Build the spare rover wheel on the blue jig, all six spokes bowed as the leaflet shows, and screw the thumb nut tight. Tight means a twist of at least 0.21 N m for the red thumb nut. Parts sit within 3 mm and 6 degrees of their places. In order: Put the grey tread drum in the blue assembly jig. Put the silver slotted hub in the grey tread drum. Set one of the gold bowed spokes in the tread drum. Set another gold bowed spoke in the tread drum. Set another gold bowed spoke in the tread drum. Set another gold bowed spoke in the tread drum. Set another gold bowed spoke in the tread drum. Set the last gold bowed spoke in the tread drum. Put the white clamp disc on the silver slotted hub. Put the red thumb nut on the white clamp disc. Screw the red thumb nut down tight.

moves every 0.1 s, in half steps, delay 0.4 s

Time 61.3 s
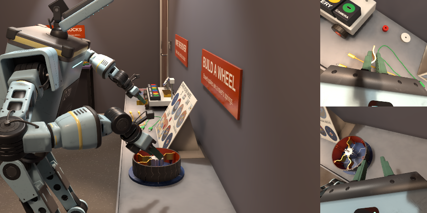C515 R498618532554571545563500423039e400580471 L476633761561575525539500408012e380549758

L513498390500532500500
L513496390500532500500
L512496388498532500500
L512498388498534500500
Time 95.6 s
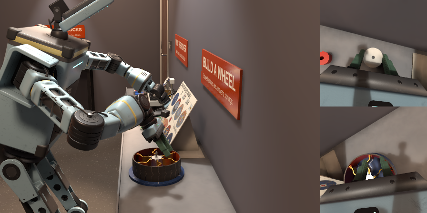C515 R509628559557582496489504401040e442580490 L530653746561579506509500400051e431569747

R485486458502466492500 L500502500
R482488459501466494505
R482488459501466494500
R484486460502466492504
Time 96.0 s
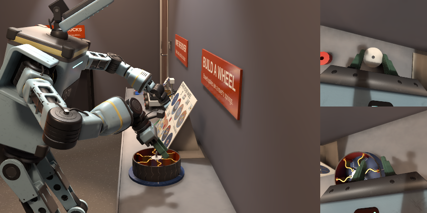C515 R506625550561578512515504401048e428572478 L530653747561579506509501400051e431569747

R484486462502466492500
R483488464502468492500
R486490468499472494500
R489492477499478496503
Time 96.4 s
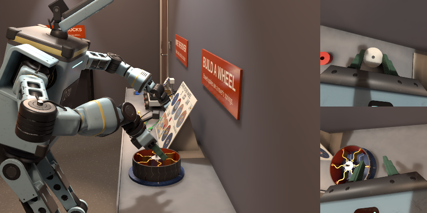C515 R502622540559574531543503410057e414565471 L530653747561579506509501400051e431569747

R493494484501484496500
R496496491501490496500
hold
hold
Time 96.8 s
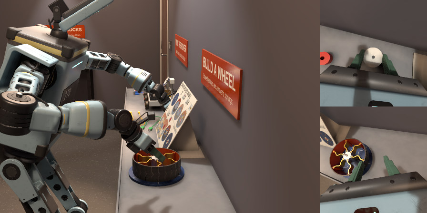C515 R499620533556572541559501419060e406560468 L530653747561579506509501400051e431569747

hold
L498480498
L491460494
L470450479500502500500
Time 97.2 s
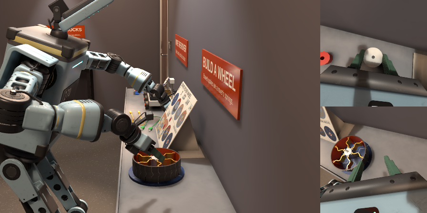C515 R498619532555570545564500423060e404559467 L530653747561579506509501400051e431569747

L441456461500506500500
L423462449500506500500
L415472441500506500500
L413476436500508500500
